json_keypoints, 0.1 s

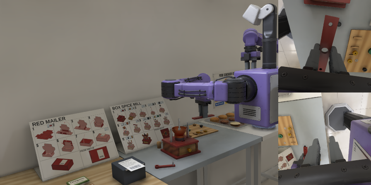R 256 -166 421, 0 0 -100, -100 -8 0, 24. L 418 61 183, 0 0 -100, 98 -20 0, 26. Base. Camera -627 1197 568, 83 -54 -15, -56 -83 -7
{"right": {"points": [256.0, -166.3, 541.3, 278.0, -164.7, 421.2, 233.7, -168.2, 421.3]}, "left": {"points": [417.4, 61.7, 303.0, 440.1, 56.7, 183.1, 395.4, 66.0, 183.0]}, "base": [0.0, 0.0, 0.000]}

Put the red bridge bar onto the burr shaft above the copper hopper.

{"right": {"points": [255.9, -166.2, 541.1, 277.9, -164.7, 421.0, 233.6, -168.2, 421.1]}, "left": {"points": [431.4, 116.6, 329.9, 441.8, 114.5, 210.0, 421.8, 117.9, 209.9]}, "base": [0.1, 0.0, -0.001]}
